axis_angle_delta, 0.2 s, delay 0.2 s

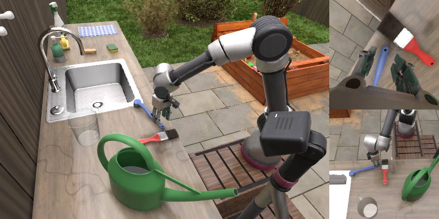R 541 338 63, 0 0 -100, -35 94 0, 50. Camera -98 604 760, 67 -30 -68, -35 -93 6

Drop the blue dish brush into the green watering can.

position: 0.1 0.1 -1.4; rotation: 0.27 0.67 0.69 0.7; gripper: 4.2
